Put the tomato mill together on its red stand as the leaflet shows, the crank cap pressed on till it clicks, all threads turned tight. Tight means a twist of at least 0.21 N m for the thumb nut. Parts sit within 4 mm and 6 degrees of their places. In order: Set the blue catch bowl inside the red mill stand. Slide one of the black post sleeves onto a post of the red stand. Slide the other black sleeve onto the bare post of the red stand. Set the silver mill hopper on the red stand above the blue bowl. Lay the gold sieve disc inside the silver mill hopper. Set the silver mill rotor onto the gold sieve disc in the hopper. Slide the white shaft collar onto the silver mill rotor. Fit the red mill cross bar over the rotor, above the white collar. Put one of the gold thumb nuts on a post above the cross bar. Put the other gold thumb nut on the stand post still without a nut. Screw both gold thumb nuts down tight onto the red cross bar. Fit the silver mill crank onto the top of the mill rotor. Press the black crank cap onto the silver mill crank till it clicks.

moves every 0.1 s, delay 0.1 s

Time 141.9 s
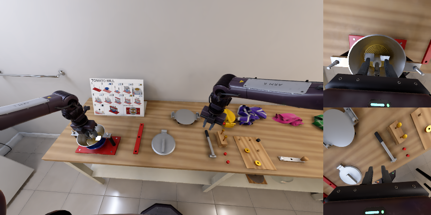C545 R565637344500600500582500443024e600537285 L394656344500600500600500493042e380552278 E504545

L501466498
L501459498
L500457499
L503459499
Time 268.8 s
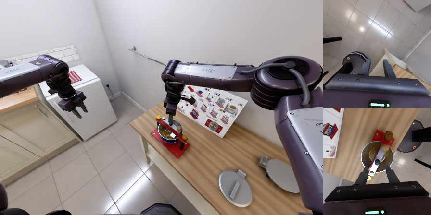C545 R514622353499600500474500404050e563532298 L387625359500600500529500596036e389538286 E504545

R502485498e494491497
R502493498
hold
hold
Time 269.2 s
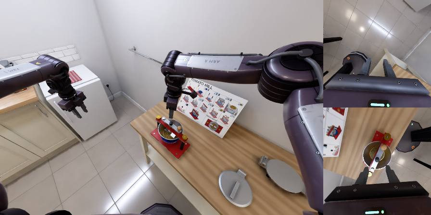C545 R514616353499600500474499403050e563528297 L387625359500600500529500596036e389538286 E504545

R501500498
hold
hold
R502499497
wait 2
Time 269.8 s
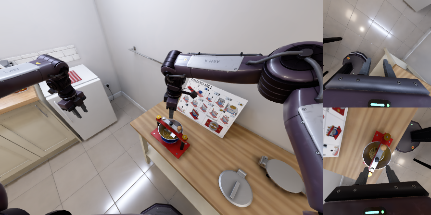C545 R514616352499600499474499403050e563528297 L387625359500600500529500596036e389538286 E504545

hold
hold
hold
hold
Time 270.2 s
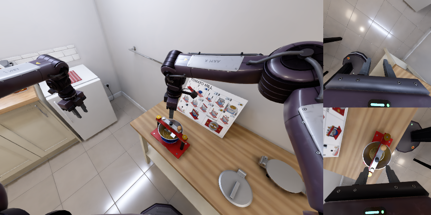C545 R514616352499600499474499403050e563528297 L387625359500600500529500596036e389538286 E504545

hold
hold
hold
